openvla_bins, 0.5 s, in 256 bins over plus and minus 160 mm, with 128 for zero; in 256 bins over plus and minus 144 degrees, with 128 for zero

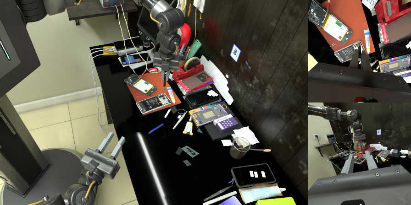R -126 120 801, 43 -74 52, 90 31 -30, 34. L 51 -116 1114, -3 66 75, 98 16 -10, 9. Camera 879, 4 -66 -75

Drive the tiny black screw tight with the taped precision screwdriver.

128 128 128 128 128 128 79 127 128 127 130 93 88 0
